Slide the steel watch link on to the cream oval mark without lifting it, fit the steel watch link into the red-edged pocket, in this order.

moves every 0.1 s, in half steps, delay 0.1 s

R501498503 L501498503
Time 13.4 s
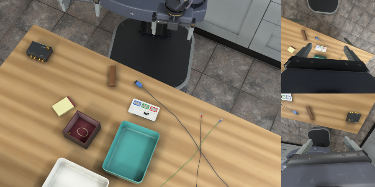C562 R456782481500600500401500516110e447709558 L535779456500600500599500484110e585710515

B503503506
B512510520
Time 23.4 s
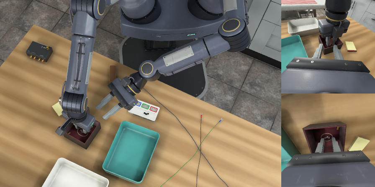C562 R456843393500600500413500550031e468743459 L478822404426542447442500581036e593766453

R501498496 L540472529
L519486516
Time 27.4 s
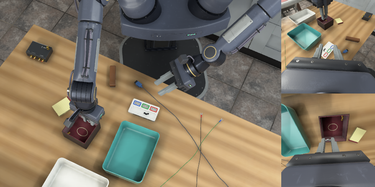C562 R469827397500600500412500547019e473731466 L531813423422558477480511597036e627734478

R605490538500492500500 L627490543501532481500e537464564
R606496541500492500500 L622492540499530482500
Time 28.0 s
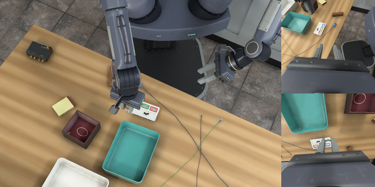C562 R506828410499600500408499539019e486724471 L567811434430572499512513598036e635726494

R582526531501494498500 L526496510501508496500
R566536524500494500500 L511498504501504498500
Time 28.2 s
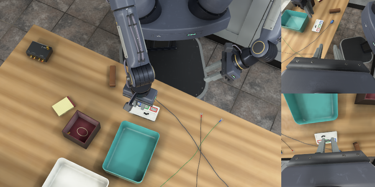C562 R513830412499600500407499537019e490724470 L569810435431572501514512598036e636725495

R550542520e523516479
R537542515499498497500
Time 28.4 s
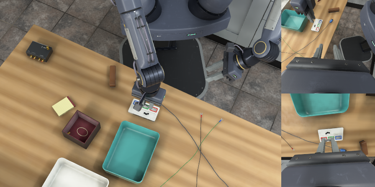C562 R519835414499600500407499536019e493726468 L570810435431573501515512598036e636725495

R525534512499498497500
R516522509 L499498502
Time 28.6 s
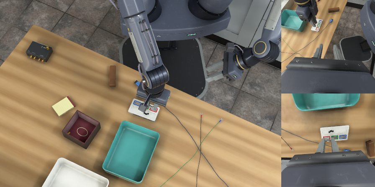C562 R523839415500600500406500535019e495727466 L570810435431573501515512598036e636725495

R509512506
R503504503
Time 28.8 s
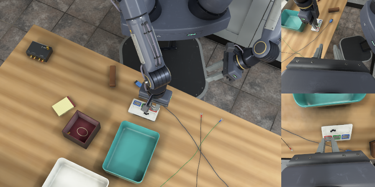C562 R523841416500600500406500535019e496728466 L570810435431573501515512598036e636725495

hold
hold
hold
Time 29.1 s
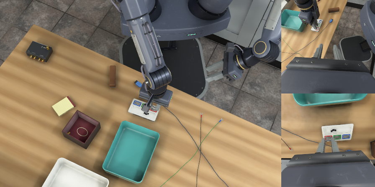C562 R523841416500600500406500535019e496728466 L570810435431573501515512598036e636725495

hold
hold
R497500501 L497500501
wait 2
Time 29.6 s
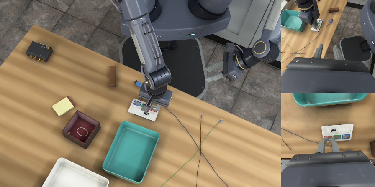C562 R523841416500600500406500535019e496728466 L570810435431573501515512598036e636725495

hold
R499510502500502500500
R497520503500504500500
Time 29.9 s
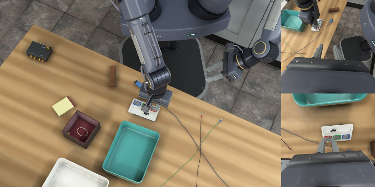C562 R523841416500600500406500535019e496728465 L570810435431573501515512598036e636725495

R497520503
R499514504
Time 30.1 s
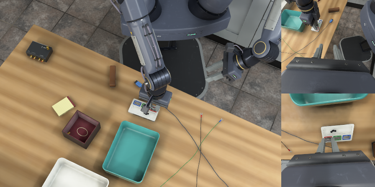C562 R523844416500600500407500537019e497729464 L570811435431573501515512598036e636725495

R499508502
R499504502
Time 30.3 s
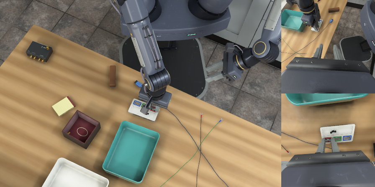C562 R523845416500600500407500537019e497730464 L570810435431573501515512598036e636725495

hold
hold
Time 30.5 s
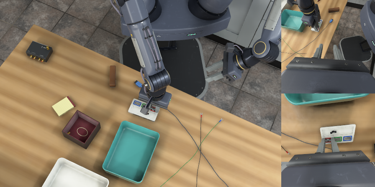C562 R523846416500600500407500537019e497730464 L570810435431573501515512598036e636725495

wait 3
R499498502500500500510
R499498502500500500508
hold
R500500500
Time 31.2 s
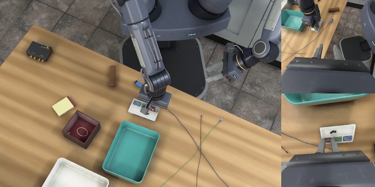C562 R523846416500600500407500537019e497730464 L570810435431573501515512598036e636725495

hold
hold
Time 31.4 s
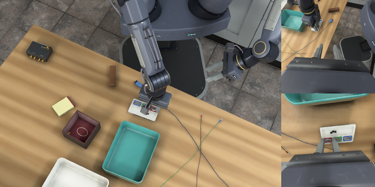C562 R523846416500600500407500537027e497730463 L570810435431573501515512598036e636725495

R499498502
R499496502
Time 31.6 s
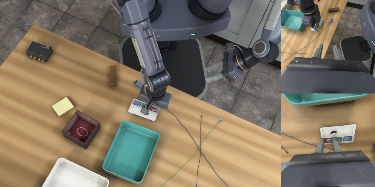C562 R523846416500600500407500537027e497730463 L570810435431573501515512598036e636725495

R499486502
R499472502
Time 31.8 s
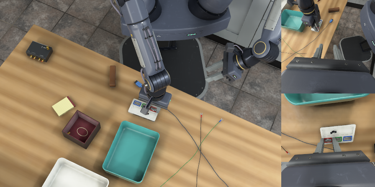C562 R523845416500600500407500537027e497729464 L570811435431573501515512598036e636725495

R499452502
R499434502
